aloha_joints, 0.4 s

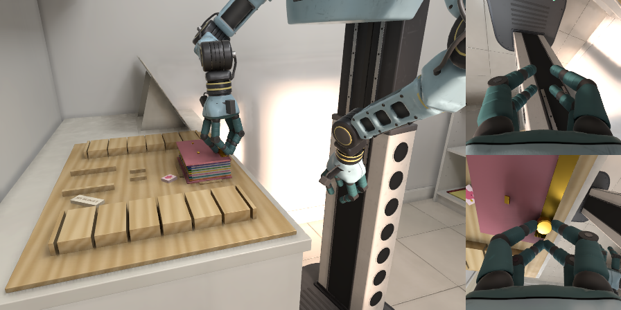R joints 38 32 -76 108 -133 84 65, 338 -57 878, -3 8 -100, -99 -12 2, 16, tips 19 -15 129, 19 17 131, -19 5 130, -19 -3 130. L joints 32 45 -114 110 -140 38 3, 74 86 760, -31 -35 -88, 22 -93 29, 19, tips 19 18 131, 19 -18 131, -19 -18 131, -19 18 131. Torso joints 831. Base. Camera 666 633 1140, -43 -84 -34, -89 46 -2
[0.553, 0.779, -1.989, 1.922, -2.447, 0.664, 0.052, 0.17, 0.019, 0.018, 0.131, 0.019, -0.018, 0.131, -0.019, -0.018, 0.131, -0.019, 0.018, 0.131, 0.665, 0.551, -1.331, 1.886, -2.318, 1.470, 1.128, 0.14, 0.019, -0.015, 0.129, 0.019, 0.017, 0.131, -0.019, 0.005, 0.130, -0.019, -0.003, 0.130, 0.831, 0.000, 0.000, 0.000]

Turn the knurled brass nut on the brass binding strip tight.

[0.552, 0.779, -1.989, 1.921, -2.448, 0.663, 0.052, 0.18, 0.019, 0.018, 0.131, 0.019, -0.018, 0.130, -0.019, -0.018, 0.130, -0.019, 0.018, 0.130, 0.629, 0.546, -1.293, 1.895, -2.360, 1.488, 1.327, 0.01, 0.019, 0.019, 0.107, 0.019, -0.032, 0.087, -0.019, -0.039, 0.082, -0.019, 0.040, 0.082, 0.832, 0.000, 0.000, 0.000]
